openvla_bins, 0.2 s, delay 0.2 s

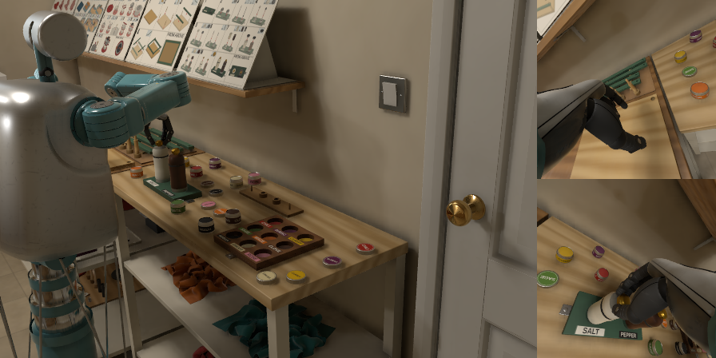R -365 -127 1864, 4 94 34, 97 -12 20, 20, tips 17 26 124, 26 57 126, 8 65 127. L -656 -186 2017, 12 95 29, -54 31 -78, 43, tips 15 -7 125, 15 -86 125, 6 -44 74. Base. Camera 656, -4 -94 -34

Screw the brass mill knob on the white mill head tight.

127 127 128 128 124 126 107 127 125 129 127 142 128 127 135 127 128 128 128 128 128 128 115 128 128 128 128 128 128 128 128 128 128 128 128
